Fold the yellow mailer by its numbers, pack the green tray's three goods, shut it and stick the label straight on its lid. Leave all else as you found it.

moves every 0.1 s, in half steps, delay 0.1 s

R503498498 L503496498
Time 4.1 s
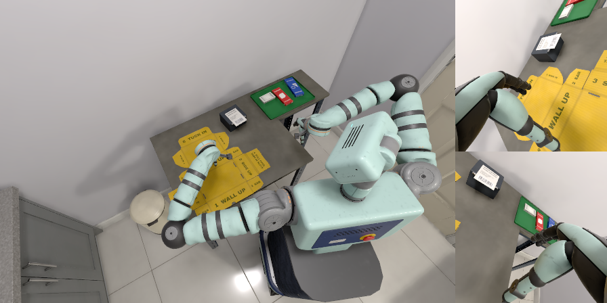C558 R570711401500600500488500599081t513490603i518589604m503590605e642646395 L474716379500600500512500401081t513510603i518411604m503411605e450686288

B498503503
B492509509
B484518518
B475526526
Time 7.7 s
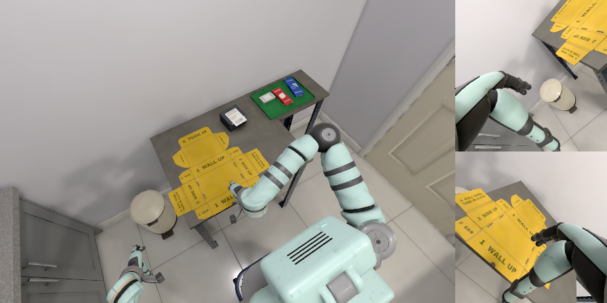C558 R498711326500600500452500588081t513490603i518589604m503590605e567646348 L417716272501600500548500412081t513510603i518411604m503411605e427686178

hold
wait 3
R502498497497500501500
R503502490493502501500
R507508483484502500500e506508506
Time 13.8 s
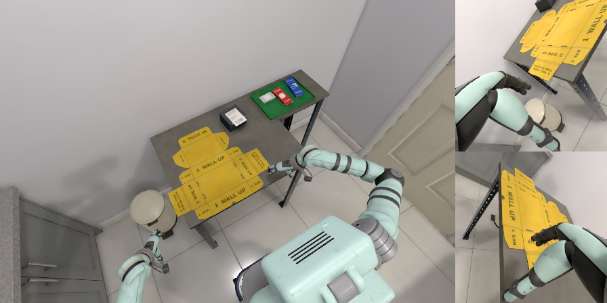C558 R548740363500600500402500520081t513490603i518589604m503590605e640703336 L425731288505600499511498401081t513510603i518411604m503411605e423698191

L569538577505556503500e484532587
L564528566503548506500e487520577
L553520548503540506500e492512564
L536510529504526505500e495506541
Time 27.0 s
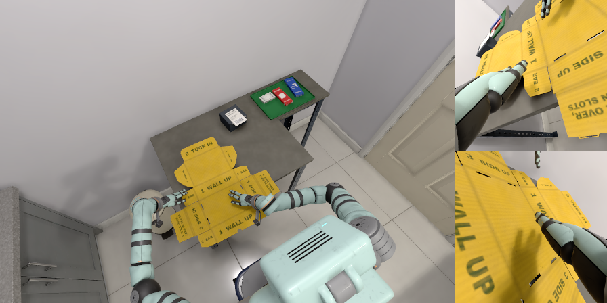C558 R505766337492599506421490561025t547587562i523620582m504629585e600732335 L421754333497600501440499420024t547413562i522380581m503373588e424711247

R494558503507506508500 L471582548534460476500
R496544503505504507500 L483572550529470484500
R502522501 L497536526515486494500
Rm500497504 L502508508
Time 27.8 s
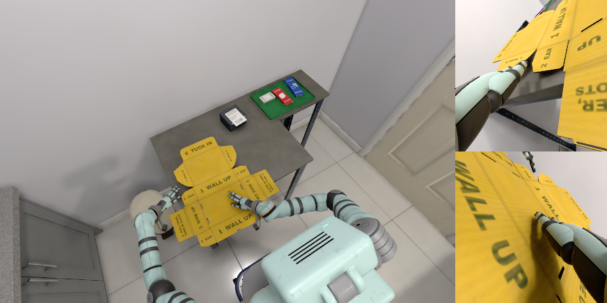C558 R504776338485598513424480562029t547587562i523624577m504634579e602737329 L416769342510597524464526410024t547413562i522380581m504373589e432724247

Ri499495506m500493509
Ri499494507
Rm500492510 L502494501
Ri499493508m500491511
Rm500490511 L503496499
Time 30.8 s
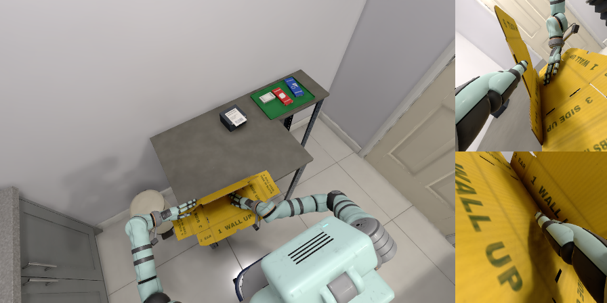C558 R503775339483598514425478563024t547587562i523619583m504629585e603737329 L438747320535591522422541452025t547413562i521379581m504373588e429725237

Ri500495505m502484514 L517514461t501500500i504498497
Ri499496504 L507504488498502503500t499499500i504499498
Lt497499500i504500499
Rm501485514 Li504502501
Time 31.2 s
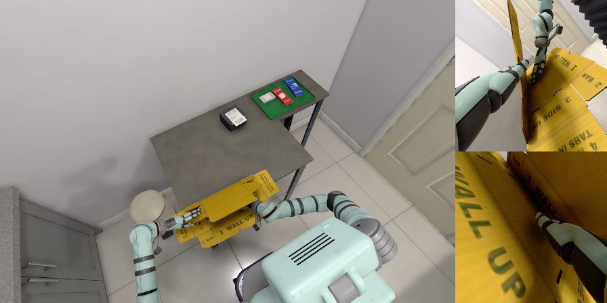C558 R504775338483597515425477562024t547587562i524619583m505629586e603737329 L441750313529594518420534451026t549414563i522377578m504373588e429726228

Ri499497503
Rm500485513 Lt497498499i504503503m500498497
Ri498497503m500486513 L502498501i504504504
Ri498498503 Li504502503
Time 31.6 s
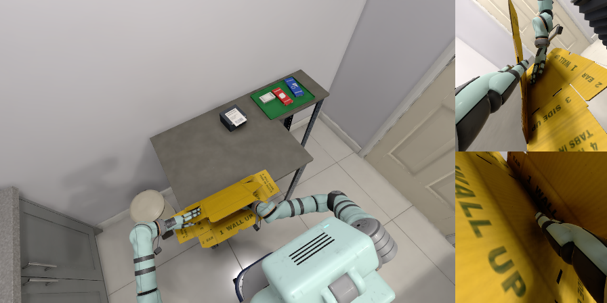C558 R504775338483597515425477562024t547587562i523619583m505629586e603737329 L441750313529594518420534451025t548413563i522378578m504373588e429726228

Ri498498502m500485513 Li504502503e518520512
Lt498499500i504502503m500498497e534536521
L499494511501502498500t498499500i504503503e533532532
Rm500485513 L485482544507502488500i504502502e523512565
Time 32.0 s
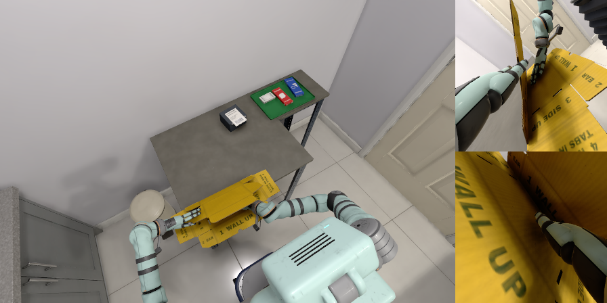C558 R503775338483597515425477562024t547587562i522619583m504629586e603737329 L441750313530594518420535451025t548413562i522378579m504373588e433730230

Ri499498501 L471474580512500479500i504502503e512486594
Ri499499501 L464480601514500478500i502502503e505462610
Ri499499500 L462490605512496482500e506450613
Ri499499500e490492510 L467502596508478490500t500501500i500501501e512462582
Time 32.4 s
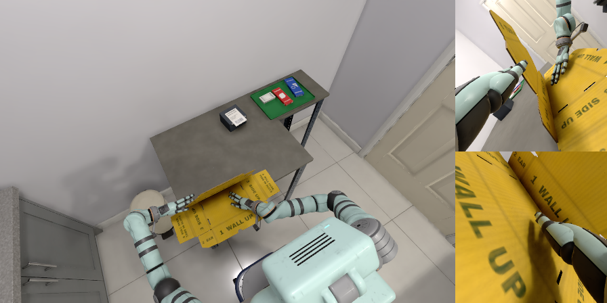C558 R503775338483597515425477562024t547587562i522619583m504628586e603737329 L435746331544586526426551456023t547412562i526380582m504373589e436728249

Ri499499500 L470512582504462497500t501500500i500501501
Ri499499499m500486513 L471524564500454504500t501500500
Ri499499499 L461528540497458510500i499501500
Ri500500498 L432502490488488518500i497500499
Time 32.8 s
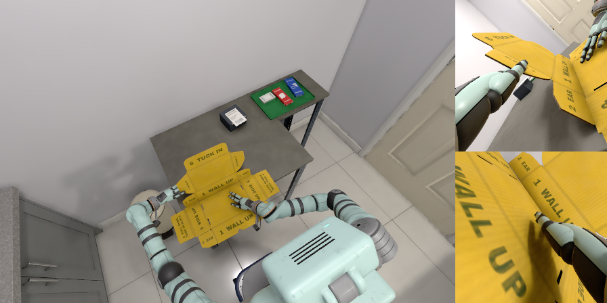C558 R504775338483597515425477562025t547587562i522620583m504629586e603737329 L428750347537585537441553439023t548413562i526381583m504373589e439723261

R503514504492498489500i500501497 L410476448479516525500t501500500i497499498
R509510509492490486500i500501496 L423472446481522522500t499500500
R515508515490480481500i500502495m500485513 L444478460485518515500t500500501i499499500
R515506518491476479500i500502495 L456480469488514514500t498499500i499499500
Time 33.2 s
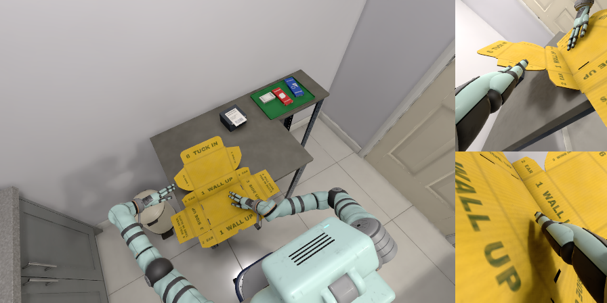C558 R504775339485598514421480558026t547587562i522621581m504630585e603735331 L412747338527593525430536439024t548413562i523380581m504373589e432711263

R515506518490476481500i500500498 L453480469488514514500t498499500
R514506517490478481500i500499502 L474486472490514510500t499500500e497436530
R510506515492482482500i500498504m500484514 L499490470492506507500e499550472
R509506512492484482500m499484515 L506498464494500506500t501501500e501596445
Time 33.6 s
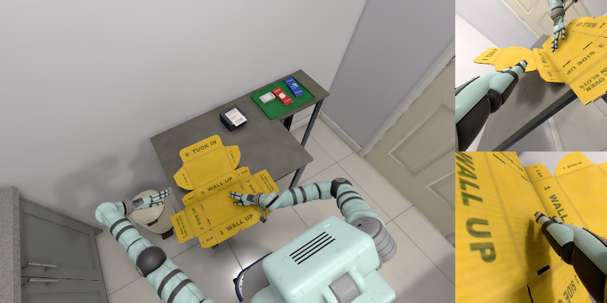C558 R507773342490599511411486543026t547587562i522621579m504629584e605727338 L405744331521597515421526444023t546412562i522380581m504373588e429696270

R508506511491486483500i500498503m499483515 L508502461496498507500t501500500e503576449
R507508513491486483500i500499501m499483515 L512502466495500504500e503552458
R509508512494484483500i500500501m499484514 L516500468495500504500e501540462
R509508512494484483500i500501500 L515502469495500504500
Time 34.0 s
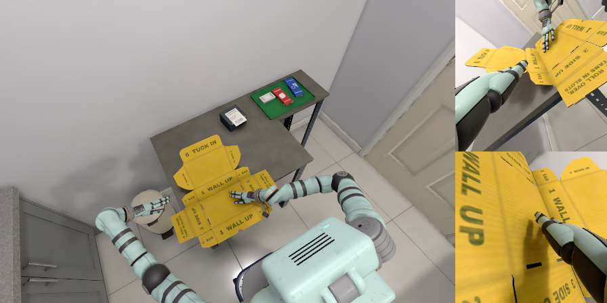C558 R508772344493599509406491532025t547587562i522620581m503629586e606721343 L406744323516598512421520443024t547413562i522380581m504373588e430713258

R507508516493484480500m500484514 L514502462495500504500
R510504526492468473500 L525504431493500508500
R512498536493452467500i500499501 L542506400490500513500
R507494545494446462500 L565510392488498514500e512552376
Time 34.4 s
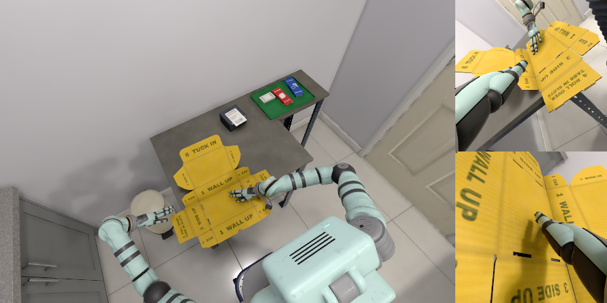C558 R510770349501600508401500511026t547587562i522621581m503629585e605712348 L411745310509599508420512441024t547413562i522380581m504373588e430722245

R503494548494444462500m501483515 L584512403486496513500e522544386
R497494546494444462500 L602514424488494509500e531540403
R493496542495448463500m500483515 L619516443492492507500e539538421
R495502525495468472500 L628516450492490507500e546536434
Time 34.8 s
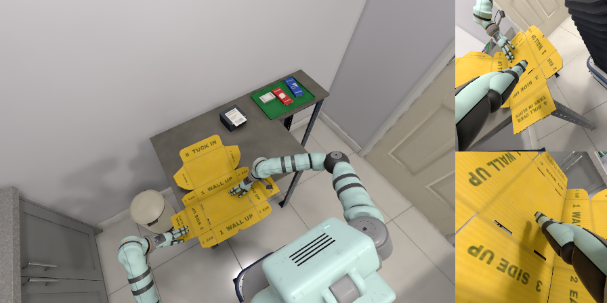C558 R510766359515598510406517470025t547587562i522620582m505629585e595699355 L430748290498600500422498438024t547413562i522380582m504373588e434732220

R501510507497488480500 L629516457493490505500e548532447
R504512500502498485500m498484515 L622518478493488505500e544530474
Rm498484515 L613520503493488505500e540532506
L600524530495490502500e541534537
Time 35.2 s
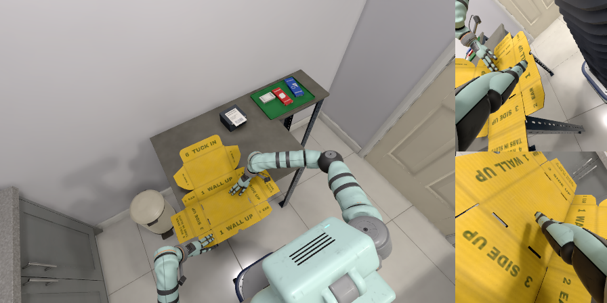C558 R509765361518598509410520461025t547587562i522620582m504628586e589698355 L457752283492599494428490431024t547413562i522380582m504373588e445740209

R504514500m498485514 L591524546496490500500e544534552
Rm498483515 L594524536497490501500e552534543
Rm498482515 L599522516500492500500e561532522
Rm497481516 L599520486500494500500e566530496
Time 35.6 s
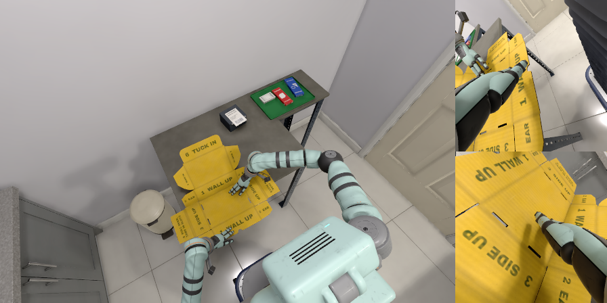C558 R509765361518598509410520460025t547587562i522620582m505629586e589698355 L476757290491599490433486427024t547413562i522380582m504373588e455747218

Rm497481515 L593518469500494500500e568524476
Rm497483514 L557508477e543514480
Rm497484513 L517500494
Rm498486512
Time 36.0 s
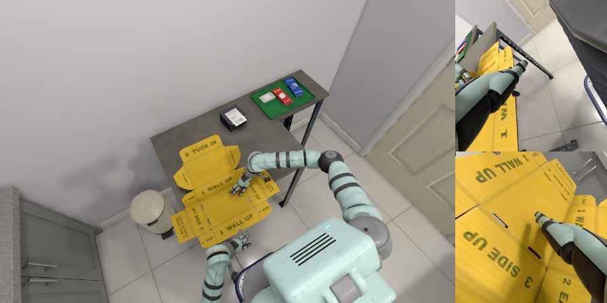C558 R509765361518598509410520460024t547587562i522620582m503628587e589698355 L494761286490599490436486424024t547413562i522380582m504373588e467752215

Rm498486512
Rm498486511
hold
Rm497486512 L498500499
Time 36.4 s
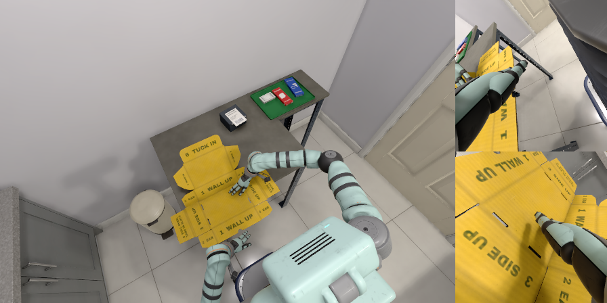C558 R509765361518598509411520460025t547587562i522620582m504628586e589698355 L494761286491599489436486424024t547413562i522380582m504373588e467752215

Rm497485513 L497502498
hold
hold
hold
L518532501500488500500
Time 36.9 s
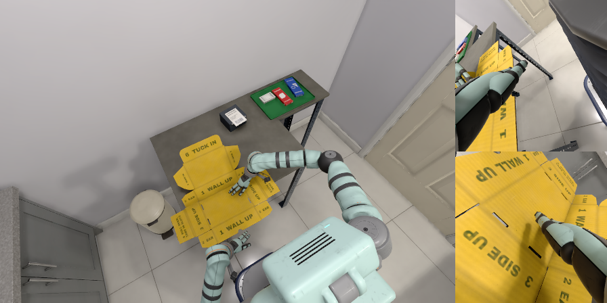C558 R509765361519598509411521460025t547587562i522620582m504628585e589698355 L494761286491599490436486424024t547413562i522380582m504373588e467752215

Rm497485514 L530560503500478500500
L513546521500482500500
L490518543
Rm498486513 L480484539
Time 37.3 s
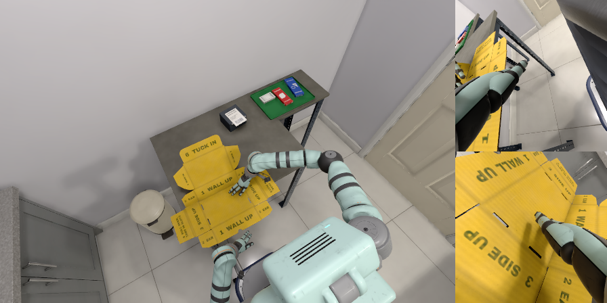C558 R510765361519598509411521460025t547587562i522620582m503629586e589698355 L497770288492599488445486418024t547413562i522380582m504373588e476754211

L482458524500498500500e489500544
L489442519502492501500m497496496e495500545
Rm501485514 L498436520502484501500e492498551
Rm505485515 L499442527500474500500m496495493e482494557
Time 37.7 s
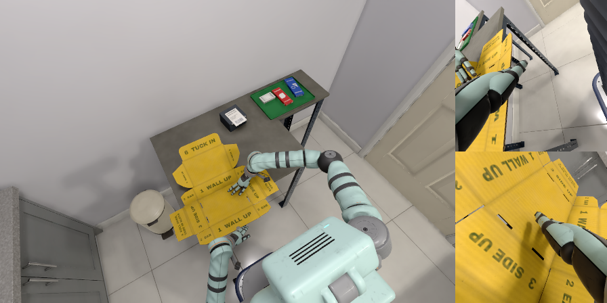C558 R509765361519598509410521461025t547587562i522620582m497629584e589698355 L494764294492599488446486417022t547413562i522380582m509376592e473754220

Ri501500499m508485515 L497452537500466500500m493494492e475490562
L496464548495464502500e481486572
Ri501500500m510486514 L497474555489466503500m491493491e477480583
Rm510486514 L495484559484472505500m493492490e455464589
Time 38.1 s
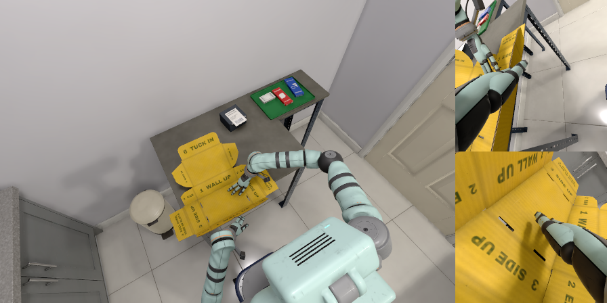C558 R509765361519598510410521462025t547587562i523620581m496630584e589698355 L494754301494599484465483408022t547413562i522380582m506376590e469752234

Ri500500501m510485514 L489494556481480505500m493492491e442452584
Rm511485514 L488498534486488504500m494492491e459464553
Rm511485514 L494498506497496501500m495493491e487490511
Rm511484515 L502500467514510496500m495495493e508522452
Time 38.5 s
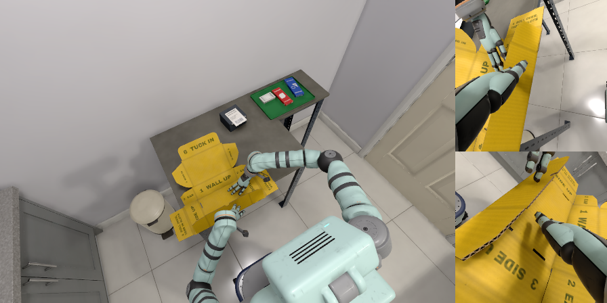C558 R509765362519598509410521462026t547587562i523621581m498630584e589697355 L493753312494596471480471407025t547413562i522380582m503371585e459744250

Rm510483515 L501502436527522492500m496496494
Rm510483515 L465512428524536490500m498498497
Rm511483515 L422522434517550491500m499499499e464498375
Rm511483515 L402528441512554491500m499500501e465486387
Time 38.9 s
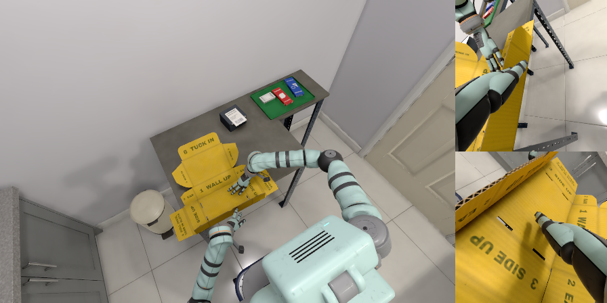C558 R509765362519598509410521462025t547587562i523621582m499630585e589697355 L492753303495599484468483407027t547413562i522380582m500367579e459749232

Rm512482515 L402528446511554492500m500501502e469480407
L404528454510554494500e469476432
Rm513482515 L406524459509552496500m504504506e465474455
L408512460501538503500m504504506e456466473
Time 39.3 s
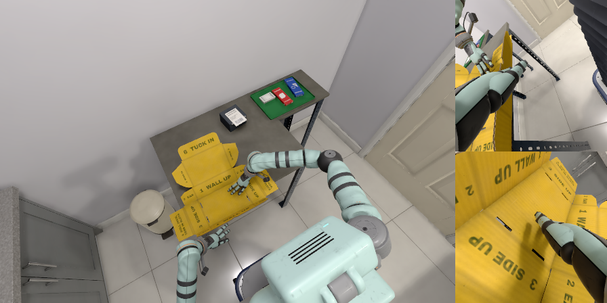C558 R509765362519598509410521463025t547587562i523621582m500629585e589697355 L469761290498600497429497430027t547413562i522380582m499367580e452745211

Rm513483514 L412502460491522511500e449460481
Rm514482514 L413494463489516517500m502502502e448456487
Rm514482514 L420492467491516516500m501501501e455460491
Rm515482514 L452494480494510510500e472476496
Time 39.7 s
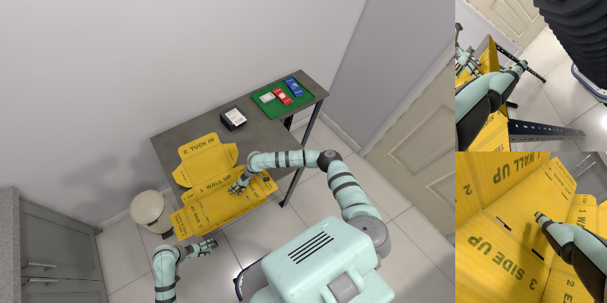C558 R509765362519598509410521463025t547587562i523621582m501629585e589697355 L451762283494600496416493446025t547413562i522380582m503370585e442737206

L485496494
Rm514482515
hold
L503498499
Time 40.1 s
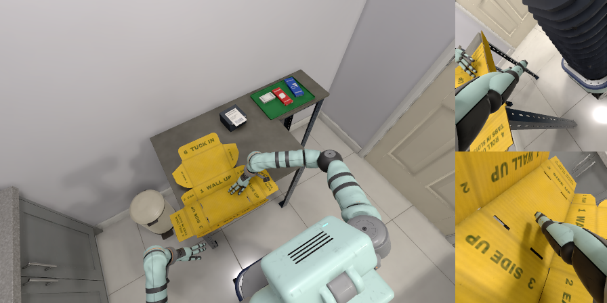C558 R509765362519598509409521463025t547587562i523621582m505629586e589697355 L442762279488599493414486451025t547413562i522380582m504371586e438733205

hold
Rm511482514 L503498499
Rm510482514 L504498500
hold
hold
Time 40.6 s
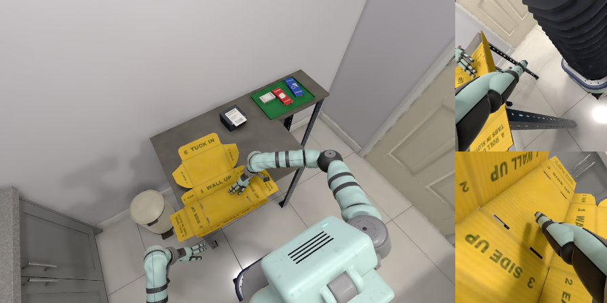C558 R509765362519598509409521463025t547587562i523621582m505629586e589697355 L442762279488599493414486451025t547413562i522380582m504371586e438733205

hold
Rm509483514 L488490525
L476484551
L472484562e479492566
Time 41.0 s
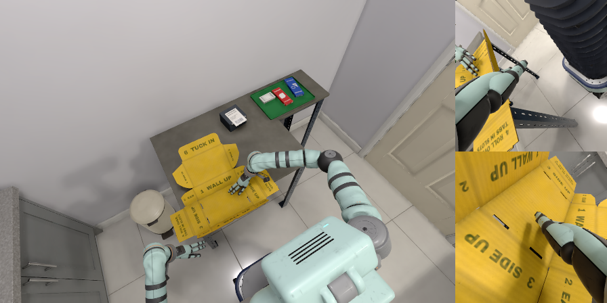C558 R509765361519598509409521463025t547587562i523621582m505628586e589697355 L441761282488599493414486451025t547413562i522380582m504371586e437733207

L477484565m500500499e484494569
Rm508483514 L489486565e490494568
L501488564m499500499e497496567
L522486558m498500500e504500559
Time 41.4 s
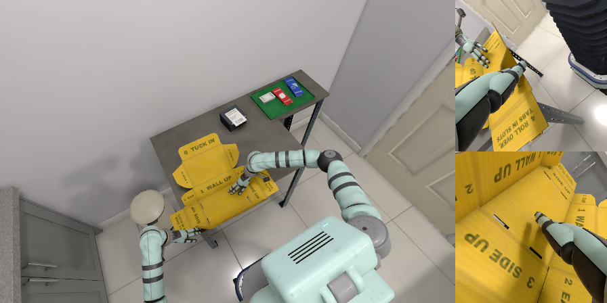C558 R509765362519598509410521463025t547587562i523621582m505629586e589697355 L436758297488599493414486452024t547413562i522380582m505372586e433731222

Rm507483514 L543486549m497499499e508504548
L559486530e509508528
L566488509e512510511
Rm507484514 L568498490e516518495
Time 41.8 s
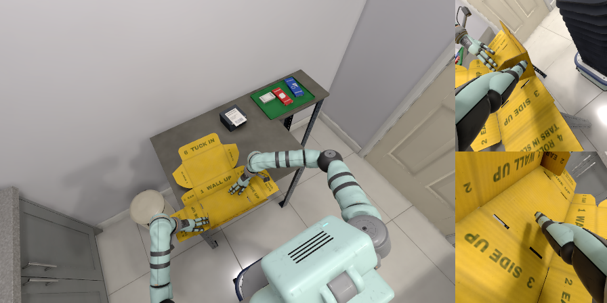C558 R509765362519598509410521463025t547587562i523621582m505629586e589697355 L446756306487599493414485451024t547413562i522380582m503373587e434731232

L562506479m500499500
Rm506484514 L537506484i501499498m501500500
L507500495
L471492511
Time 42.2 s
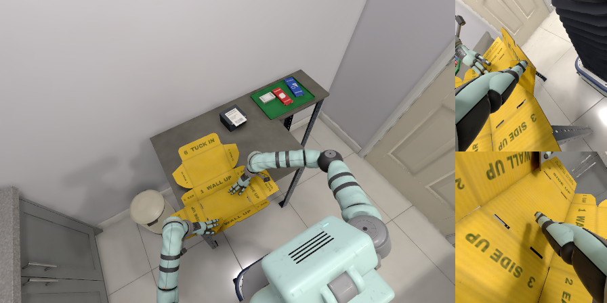C558 R509765362519598509410521463025t547587562i523621582m504629585e589697355 L456757303487599493414486451024t547413562i522380582m503371586e437735230

L438482521m500501500
L424468513i501499499m500501500
Rm506483515 L421460502i500500501m500497497e470462509
L410464505i500500501e473464515
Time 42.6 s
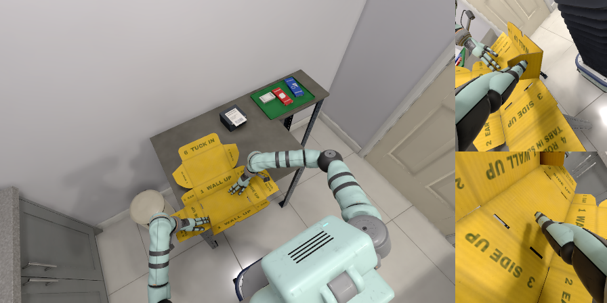C558 R509765362519598509410521462025t547587562i523621582m504629585e589697355 L443752306488599493414486451023t547413562i523379580m503375591e432730232

L400476515e477464529
L390492528m500500499e484466546
L389504539499498502500m500500499e493468562
L409520548499490502500e506478572
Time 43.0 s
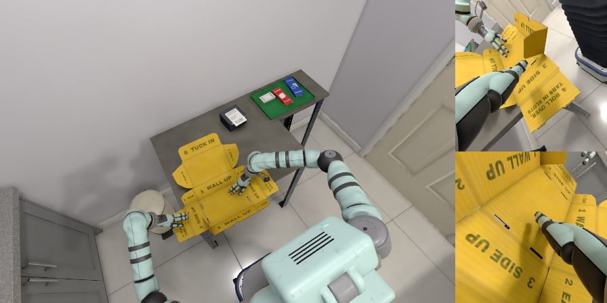C558 R509765361519598509410521462025t547587562i523621582m504629586e589697355 L420749311489599493414487451024t547413562i523379581m503373588e427722238

L437536552501482503500m500501500
L465550554501478503500m500497496
L487556557500476504500
L509546558500482504500
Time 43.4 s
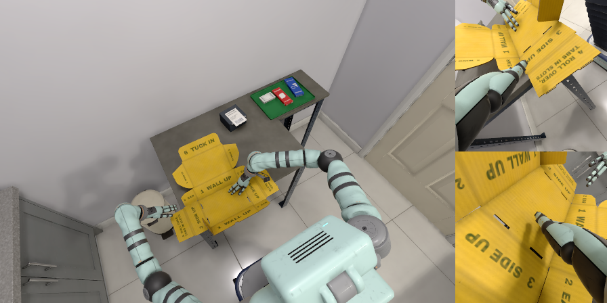C558 R509765361519598509410521462025t547587562i523621582m504629586e590697355 L408756321491599491420487442022t547413562i523379581m503376591e430718253

Rm506483514 L527534558
L539520554501502503500
L541508546501506503500
L527502526
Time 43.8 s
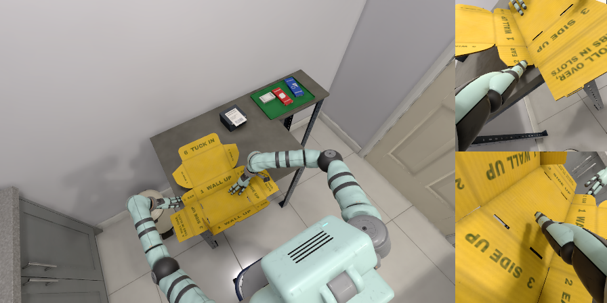C558 R509765361519598509410521462025t547587562i523621582m504629586e589697355 L412765333490599490424486437023t547413562i523379581m503374589e436717264

L512498507502502501500i500499499
hold
hold
L504484484500514500500i500501500
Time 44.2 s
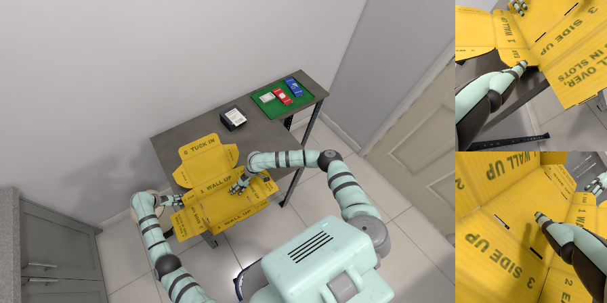C558 R509765361519598509410521462025t547587562i523621582m504629586e589697355 L415765336489599491423486438024t547413562i522379581m503374589e437717266

L510472466500526500500i500501500
L517468457500522500500
L529468457500514500500
L542468466i501501501
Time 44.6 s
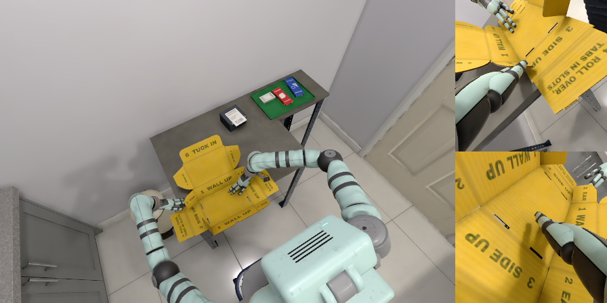C558 R509765361519598509410521462025t547587562i523621582m504629586e589697355 L418760329487599493415486450023t547413562i522380581m503374589e435719261

L554472477
L561478497
Rm506484514 L561484518
L553494536i501498498
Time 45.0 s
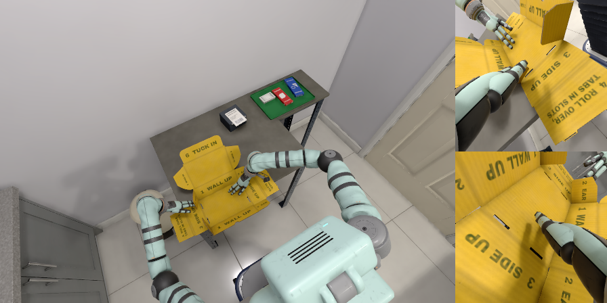C558 R509765361519598509410521462025t547587562i523621582m504629586e589697355 L428755326487599493414485451022t547413562i522382583m503374589e435724253

L543506549i500498499m500496495
L532518554m500496494
L517524551m500495493
L508516532i499500500
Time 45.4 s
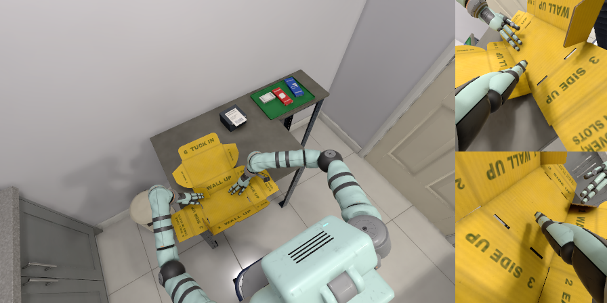C558 R509765361519598509410521462025t547587562i523621582m504629585e589697355 L437756336488599493414486451023t547413562i523379581m504374590e440723262

L502502505i500499498m500496494e512502511
L495482472m500497494
Rm506483515 L488464443m500497494
L473460433i500499499m500498494
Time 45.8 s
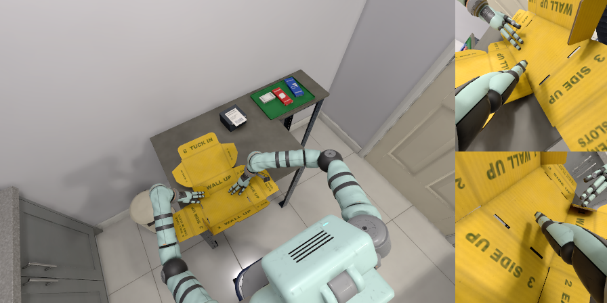C558 R509765362519598509410521462025t547587562i523621582m504629585e589697355 L438756336488599493414486451024t547413562i522380582m504372587e441724263

L460462432m500499496
L448466432m500500499
L444474428499498497500i500498498m500501502
L463492406504486493500m500500502e478514408
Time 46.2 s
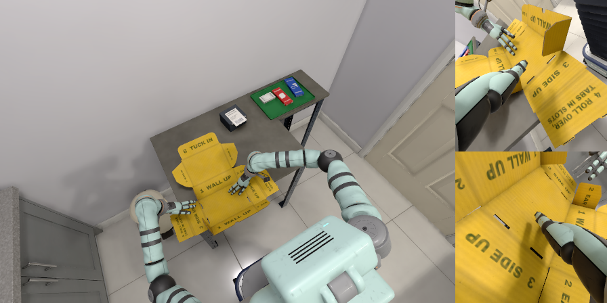C558 R509765361519598509410521462025t547587562i523621582m504629585e589697355 L430749323487599494414486451025t547413562i522379581m504370583e433723250

L488512381508472486500m500501502e500542372
L504524369510468483500e523552355
Rm506483515 L514532373511466483500e547552359
L524548387513462484500e578558372
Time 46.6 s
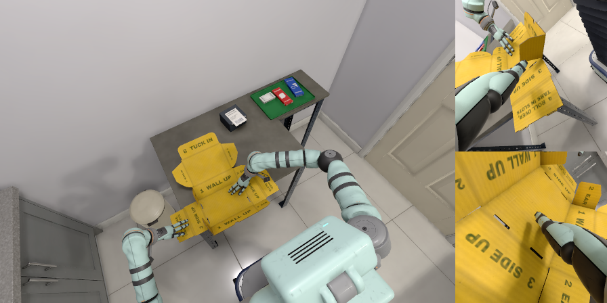C558 R509765361519598509410521462025t547587562i523621582m503629586e590697355 L426752296498600500425498434025t547413562i522379581m504371585e432730224

L531566403515460485500e609564391
L539576418515460485500e632564415
L539576435513462489500e634554444
L525548463507476495500
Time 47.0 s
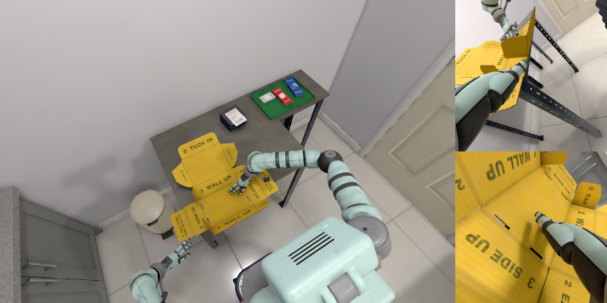C558 R509765361519598509410521462025t547587562i523621582m503629586e589697355 L433767276507599513448515416025t547413562i522379581m504371586e455744199

L509516489501492498500
hold
hold
hold
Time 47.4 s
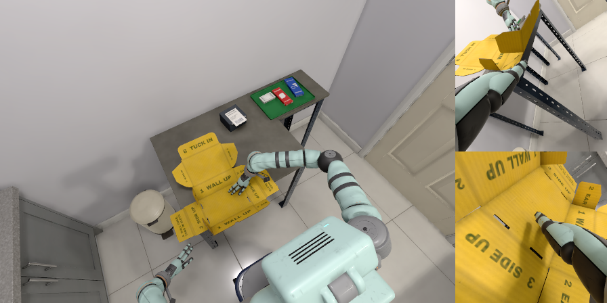C558 R509765361519598509410521462025t547587562i523621582m504629586e589697355 L435771273508599515455517412025t547413562i522379581m504371586e466747195

hold
L502496501
L501496503
Rm507483514
hold
